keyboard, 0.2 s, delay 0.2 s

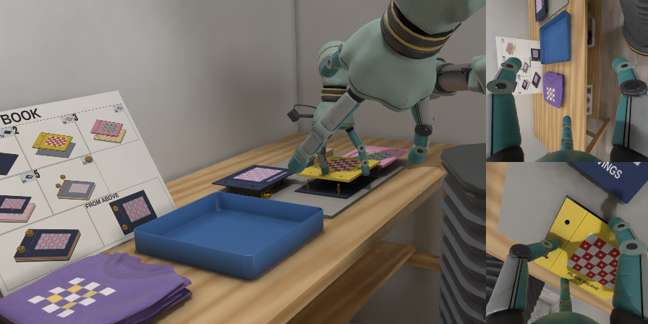R 181 349 1296, -9 99 -12, 55 15 82, 104, tips 0 -23 146, 70 35 148, -70 35 148. L 112 128 648, -25 68 69, 91 41 -8, 142, tips 0 82 147, 71 -41 147, -71 -41 147. Base. Camera 411, -1 24 97, 100 5 0

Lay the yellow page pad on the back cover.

R> a2 f4 s1 x15
